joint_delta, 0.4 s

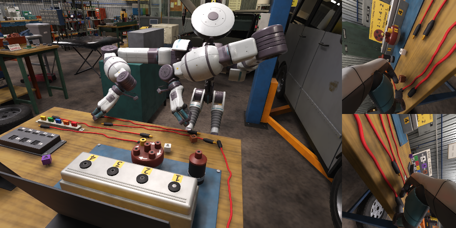R joints 128 81 -100 128 32 -84 40, 650 -511 5, 0 -65 -76, 100 0 1, 13, tips 24 34 133, 26 82 135, 8 54 93. L joints 150 11 -112 113 74 -108 87, 648 -1 70, -7 64 -77, -100 -10 1, 13, tips 24 -35 133, 26 -83 135, 8 -54 93. Torso joints 277. Base. Camera 1450 140 536, -85 -25 -47, -29 96 2

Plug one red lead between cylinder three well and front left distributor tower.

R500499500499503499497496t500501500i501494501m500500500 L500500500500500500500501t500500500i500500500m500500500 B500500500
